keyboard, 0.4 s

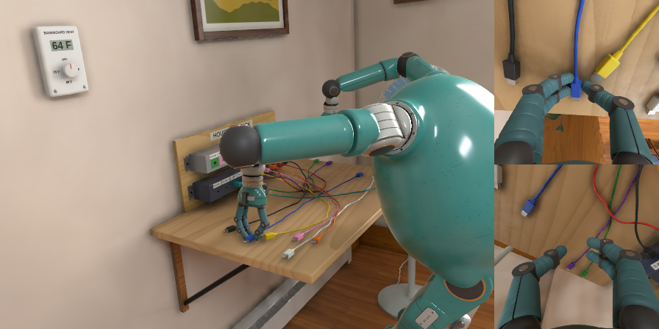R 301 429 1672, -3 99 12, -100 -2 -4, 29, tips 0 -24 146, 12 23 147, -12 23 146. L -32 534 1133, -9 99 -7, 80 3 -60, 12, tips 0 15 146, 12 -12 147, -12 -16 147. Base. Camera 553, -2 27 96, 100 9 0

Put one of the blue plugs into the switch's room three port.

L> x12 thumb 0 -19 -7 index 0 9 -5 middle 0 15 -5
